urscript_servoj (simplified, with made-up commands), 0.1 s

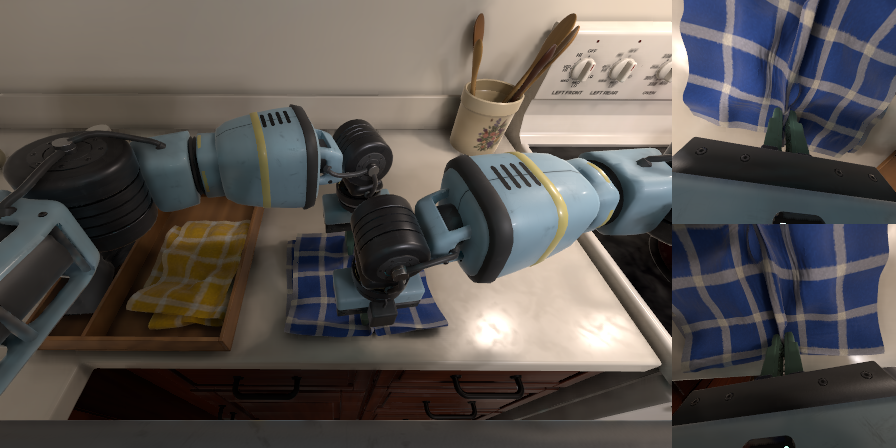R joints 110 23 -102 121 -98 80 -89, 354 -53 928, 4 0 -100, 13 -99 0, 4. L joints 106 4 -96 76 -90 84 80, 491 -36 929, -4 -1 -100, -13 99 0, 7. Torso joints 460. Base. Head 0 49. Camera 158 0 1374, 66 0 -75, 0 -100 0
right: servoj([1.9179, 0.4090, -1.7720, 2.1199, -1.7144, 1.4012, -1.5481])
right: rq_move(245)
left: servoj([1.8546, 0.0753, -1.6720, 1.3340, -1.5704, 1.4591, 1.3951])
left: rq_move(240)
set_torso([0.460])
set_base([0.000, 0.000, 0.0000])
set_head([0.0004, 0.8495])

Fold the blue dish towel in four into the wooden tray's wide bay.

right: servoj([1.9140, 0.4031, -1.7750, 2.1127, -1.7161, 1.3997, -1.5486])
right: rq_move(240)
left: servoj([1.8504, 0.0848, -1.6756, 1.3424, -1.5752, 1.4534, 1.3945])
left: rq_move(238)
